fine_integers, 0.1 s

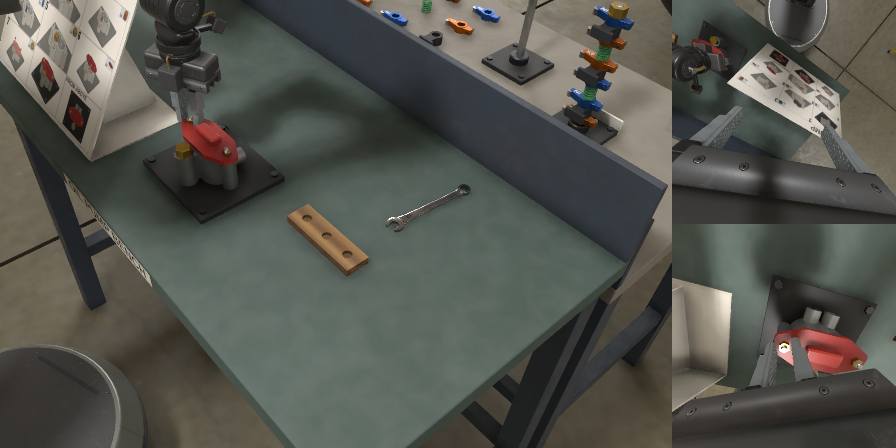R 436 -261 93, 0 0 -100, 14 -99 0, 21. L 457 -8 447, 0 0 -100, 0 100 0, 110. Base. Camera -260 -934 803, 61 34 -72, 50 -86 2
43571,-26075,9300,-31329,-2162,-4,2097,45736,-789,44686,7,-31410,-6,11000,0,0,0

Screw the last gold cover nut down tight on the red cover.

43588,-26090,9281,-29564,-10584,3,2097,45722,-820,44682,6,-31414,4,11000,-8,-1,-3
